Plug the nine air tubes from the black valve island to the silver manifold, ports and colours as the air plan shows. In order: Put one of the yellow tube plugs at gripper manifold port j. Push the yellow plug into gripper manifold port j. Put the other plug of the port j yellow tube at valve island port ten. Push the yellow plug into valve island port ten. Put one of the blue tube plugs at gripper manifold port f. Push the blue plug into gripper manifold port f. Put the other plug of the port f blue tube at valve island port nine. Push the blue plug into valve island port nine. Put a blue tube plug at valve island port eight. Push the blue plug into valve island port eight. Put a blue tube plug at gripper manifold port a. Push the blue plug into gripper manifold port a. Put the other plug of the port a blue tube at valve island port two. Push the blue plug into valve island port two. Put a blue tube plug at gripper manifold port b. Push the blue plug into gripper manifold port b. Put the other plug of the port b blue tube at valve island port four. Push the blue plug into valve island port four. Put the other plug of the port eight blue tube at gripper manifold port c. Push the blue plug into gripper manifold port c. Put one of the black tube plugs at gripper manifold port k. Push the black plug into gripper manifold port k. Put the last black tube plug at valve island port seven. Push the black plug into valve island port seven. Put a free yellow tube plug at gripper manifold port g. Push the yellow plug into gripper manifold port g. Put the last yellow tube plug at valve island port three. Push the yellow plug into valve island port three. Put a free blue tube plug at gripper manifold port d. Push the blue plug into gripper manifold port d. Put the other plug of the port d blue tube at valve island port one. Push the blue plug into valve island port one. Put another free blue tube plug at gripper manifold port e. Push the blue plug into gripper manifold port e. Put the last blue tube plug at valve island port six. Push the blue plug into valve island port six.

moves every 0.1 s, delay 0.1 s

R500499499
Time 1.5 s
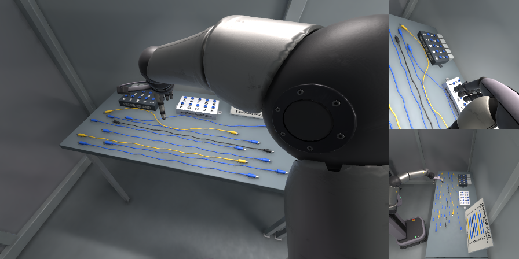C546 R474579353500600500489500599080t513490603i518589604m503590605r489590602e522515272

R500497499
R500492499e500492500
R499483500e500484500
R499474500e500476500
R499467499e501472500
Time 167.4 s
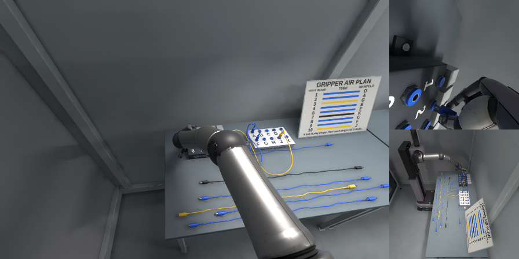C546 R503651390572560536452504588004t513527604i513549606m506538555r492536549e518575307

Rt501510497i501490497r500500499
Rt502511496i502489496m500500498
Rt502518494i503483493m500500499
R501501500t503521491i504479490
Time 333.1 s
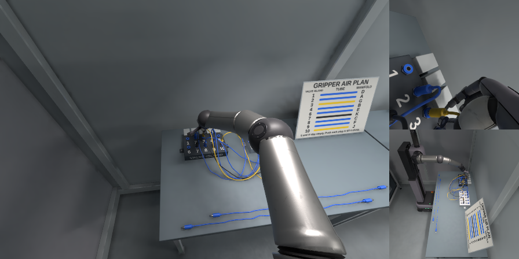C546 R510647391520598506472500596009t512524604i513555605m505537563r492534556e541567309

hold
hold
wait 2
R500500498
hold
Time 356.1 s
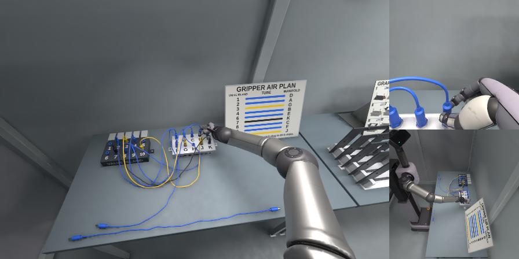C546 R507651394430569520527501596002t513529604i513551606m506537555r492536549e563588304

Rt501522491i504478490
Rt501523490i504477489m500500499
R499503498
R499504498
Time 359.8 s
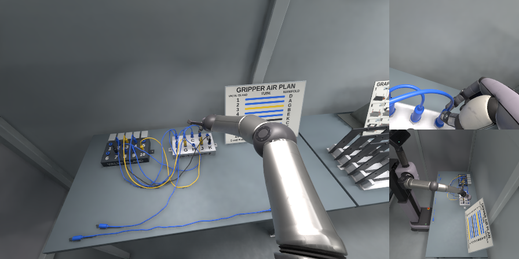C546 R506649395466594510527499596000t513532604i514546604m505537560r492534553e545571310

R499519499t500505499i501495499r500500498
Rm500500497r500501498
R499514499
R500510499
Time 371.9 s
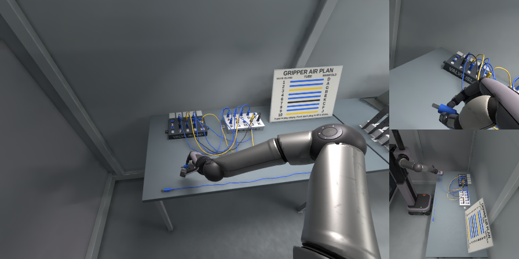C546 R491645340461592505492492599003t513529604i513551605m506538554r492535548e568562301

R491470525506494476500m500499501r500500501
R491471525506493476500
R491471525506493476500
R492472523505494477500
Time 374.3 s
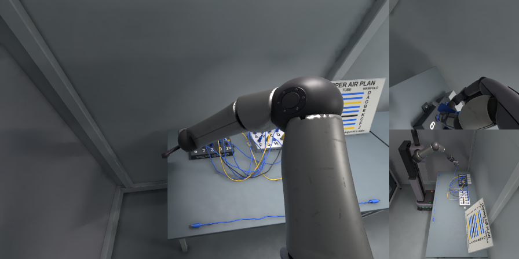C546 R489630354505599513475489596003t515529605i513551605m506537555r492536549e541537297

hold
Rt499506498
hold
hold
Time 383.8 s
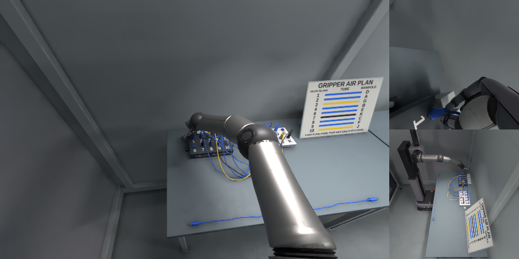C546 R496650391517598510453499588000t511530603i514547605m505537559r492534552e536573311

R501505498
R501504498
hold
hold
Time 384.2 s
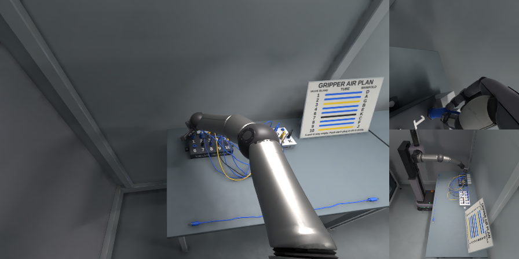C546 R496650390517598510453499588000t512531604i514547605m505537558r492535550e536572310

hold
R501503499m500500499
R500499499t501502499i500498499m500500501r500499501
R499489498t501496500i500504500m500500502r500499503
R496476497500501500500t500493501i499508501r500499504
R493458495501502499500t500492501i499508501m500500502r500500504
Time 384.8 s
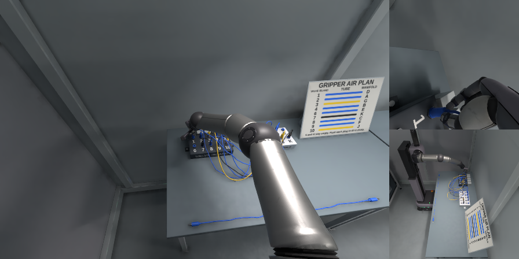C546 R496649390518598509453500588001t512529604i513549605m505537559r492534552e536571310

R494445491501504498500t500495501m500500502
R509447483501505497500i500502500r500500501
R529458474501507497500
R549474467501507497500m500500501
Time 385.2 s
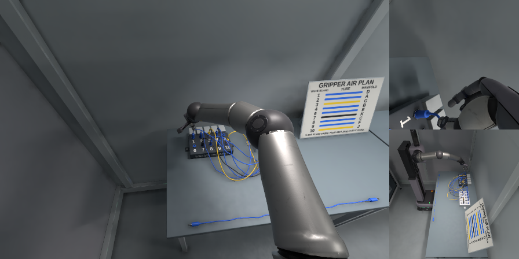C546 R498633386520597510457500590010t512523605i513555606m505537561r492534555e540557307

R560485462501507497500
R566492460500506497500
R567496459500506497500m500499501
R566497460500506497500
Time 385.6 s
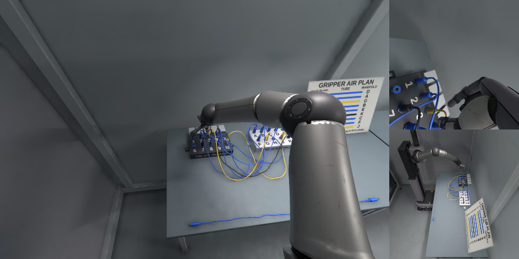C546 R514629377523597510463500593011t512523605i513555606m505537562r492534555e549546302

R563498462500505497500
R557498465500505498500
R548499470500504498500
R532499479
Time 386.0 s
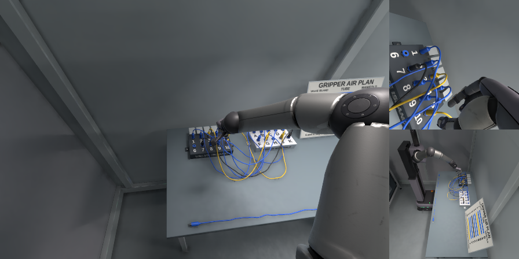C546 R535628365526596509468500595010t512523605i513555606m505536563r492534555e566539292

hold
hold
R501500498
hold
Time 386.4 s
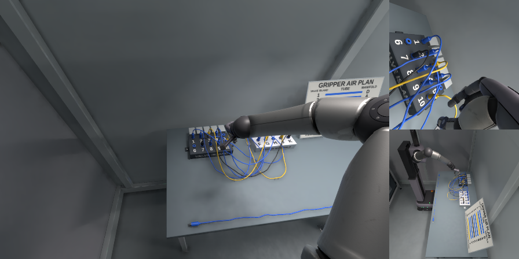C546 R539628362527596508469500595010t512523605i513555606m505536563r492534555e569538290

hold
hold
B498495500
B495487500
B491476500
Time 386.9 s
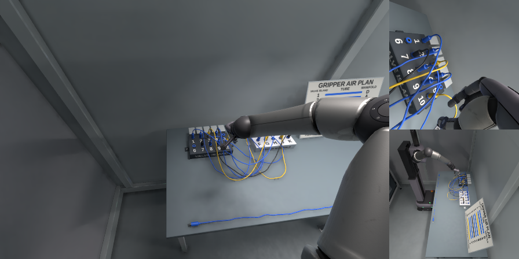C546 R540629362528596508469501595010t512523605i513555606m505536563r492534555e570538290

B487467499
B483458499
B480450499
B478443500
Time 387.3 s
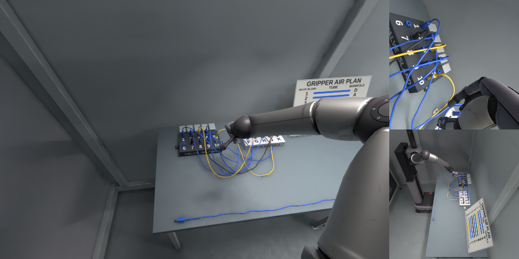C546 R540628362528596508469501595010t512523605i513555606m505536563r492534555e570538289

B476439499
B474436499
B473434499
B473433499
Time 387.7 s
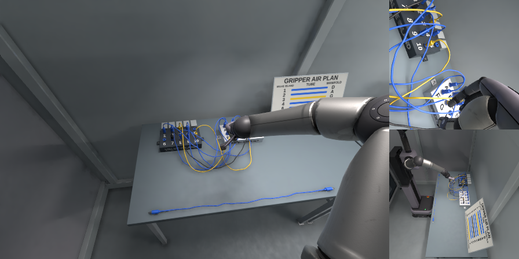C546 R540629362527596508469501595010t512523605i513555606m505536563r492534555e566538290

B474434499
B475436499
B477441499
B479447499
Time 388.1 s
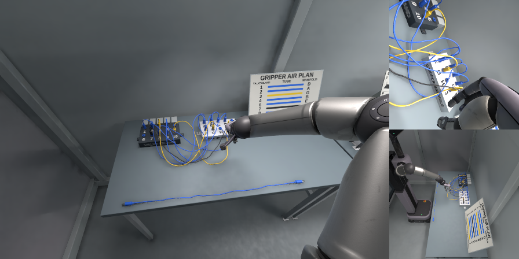C546 R539629362527596508469500595010t512523605i513555606m505536563r492534555e566538291

B482454500
B485462500
B489471500
B493481499
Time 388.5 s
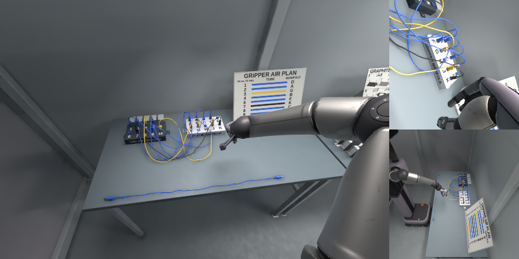C546 R539629362527596508469500595010t512523605i513555606m505536563r492534555e568538290

B496491500
hold
hold
hold
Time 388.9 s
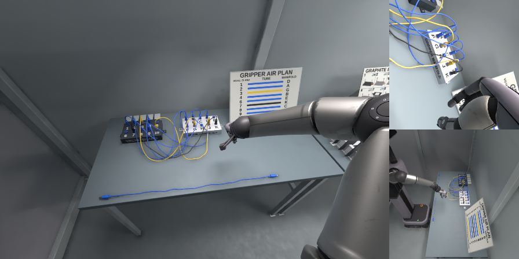C546 R539628362528596508469501595010t512523605i513555606m505536563r492534555e569538290

hold
hold
hold
hold
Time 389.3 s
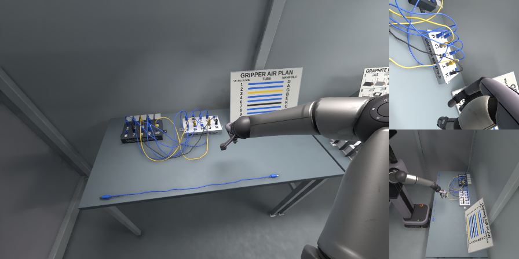C546 R539629362527596508469501595010t512523605i513555606m505536563r492534555e569538290

R512503492500501499500
R527508484500503498500
R544514475501505498500
R554517469501506497500
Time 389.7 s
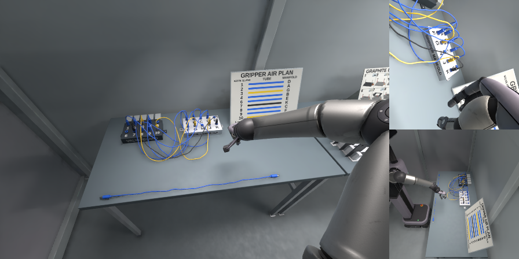C546 R546630359529595508472501596010t512523605i513555606m505536563r492534555e574539287

R559519466501506497500e547517468
R561520464501506496500
R562520463501507496500
R562521463501507496500
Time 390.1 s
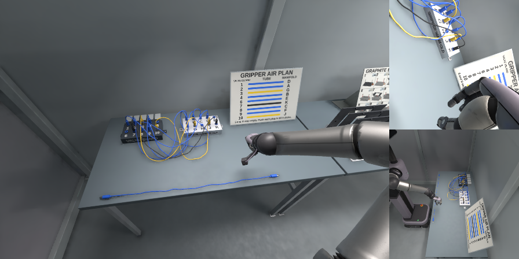C546 R565636349533594507478500598010t512523605i513555606m505536563r492534555e588544277

R559525466501507497500e535524462
R553530470500506497500e530529468
R542536477500505497500
R531539485
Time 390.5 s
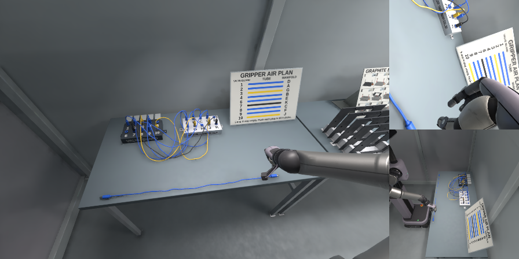C546 R582645339536593506485500599010t512523605i513555606m505536563r492534555e598552267

R520537492
R512532497500501499500
R506521499
hold
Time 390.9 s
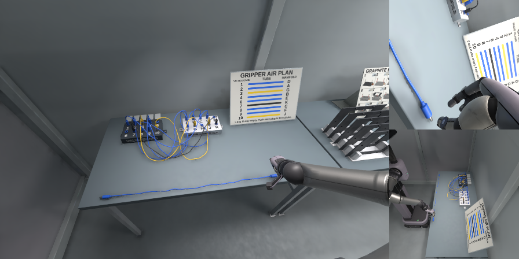C546 R587654337537593505486500599010t512523605i513555606m505536563r492534555e600559265

hold
R499501500
hold
hold
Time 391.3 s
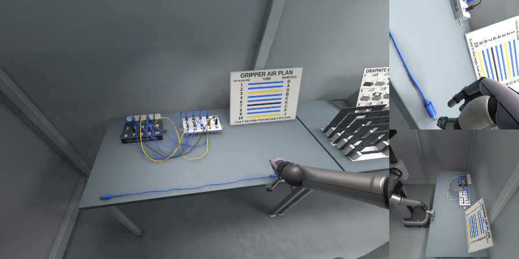C546 R588656337537593505486500599010t512523605i513555606m505536563r492534555e601562266

hold
hold
hold
hold
R498499500
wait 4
R494510502501501493500
R489520505502501487500e487512532
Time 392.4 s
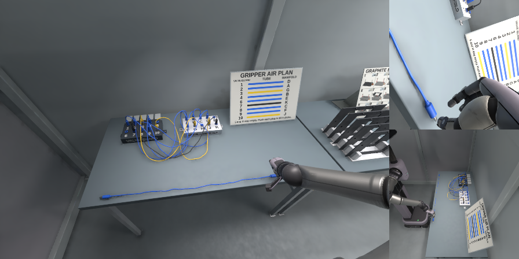C546 R587656338537593505486500599010t512523605i513555606m505536563r492534555e601563266

R490527505503501481500
R495526505503500478500
R501522504503499476500
R504517502504499476500
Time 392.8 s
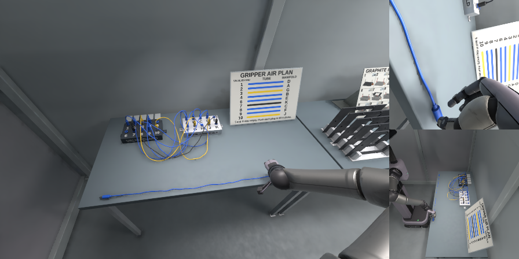C546 R586662339552585506488500599010t512523605i513555606m505536563r492534555e597565276

R504513501503499480500
R503510500
hold
hold
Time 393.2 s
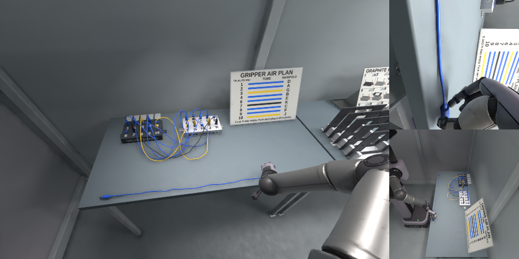C546 R588667340569572509487500599010t512523605i513555606m505536563r492534555e590569286

R500501499
hold
hold
Rt501503500i500498500
Rt500506500i500494500
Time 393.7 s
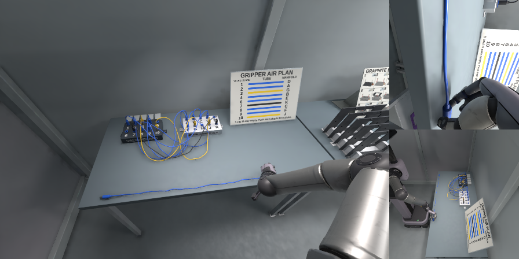C546 R589668340570571510487500599010t512523605i513556606m505536563r492534555e589570288

R500500500
Rt501506500i501493500
R500500499t500506499i501492499
Rt501502499i501495499
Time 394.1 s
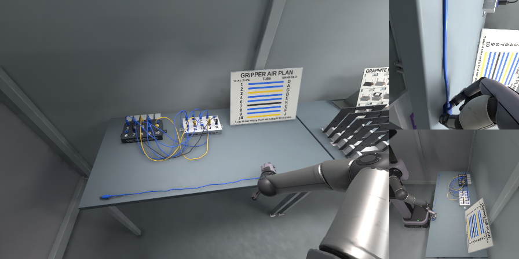C546 R589667340570571510487500599003t512528605i513552606m505536563r492534555e589570287

Rt501507498i502491497m500500499
Rt501511496i502486495m500500497r500500497
Rt502514495i503485494
Rt501514495m500500497
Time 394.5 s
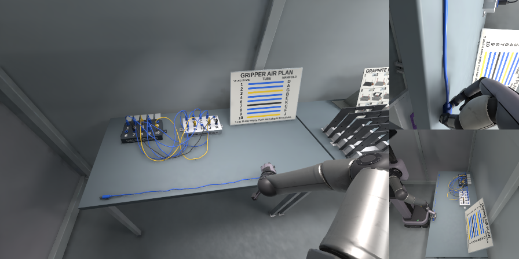C546 R589667340570571510487500599002t512529605i513551606m505536561r492534554e589570287

Rm500500497r500500498
Ri502485495r500500498
Rm500500497r500500498
hold
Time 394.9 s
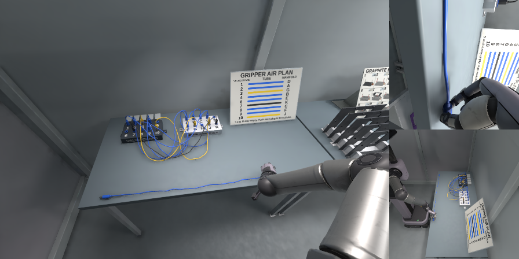C546 R589667340570571510487500599001t512530604i513551606m505536558r492534551e589570287

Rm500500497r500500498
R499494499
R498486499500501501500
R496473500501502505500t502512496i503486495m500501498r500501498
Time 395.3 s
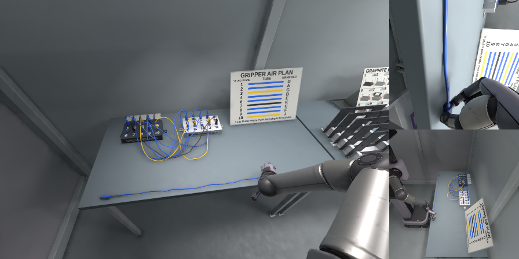C546 R588666339570571509487500599001t512530604i513551606m506537555r492534549e589569287

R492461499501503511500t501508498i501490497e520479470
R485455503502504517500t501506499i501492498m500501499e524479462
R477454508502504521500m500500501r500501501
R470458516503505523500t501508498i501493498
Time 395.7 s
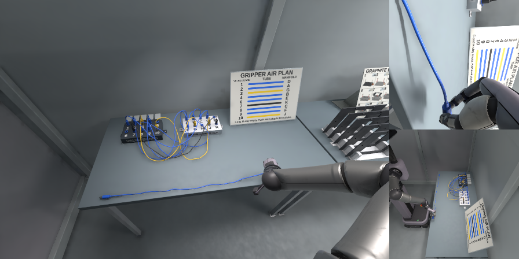C546 R586657340562578508490498599003t512528605i513550606m506538553r492535547e594564280

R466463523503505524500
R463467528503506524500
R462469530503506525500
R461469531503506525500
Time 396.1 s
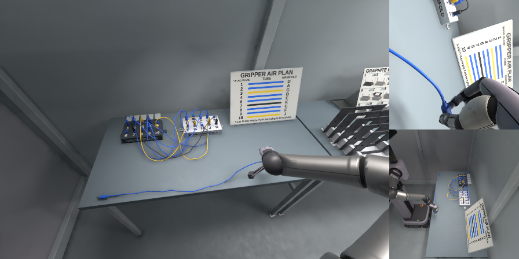C546 R575646346541591508497493600003t512528605i513551606m506537554r492536549e596559275

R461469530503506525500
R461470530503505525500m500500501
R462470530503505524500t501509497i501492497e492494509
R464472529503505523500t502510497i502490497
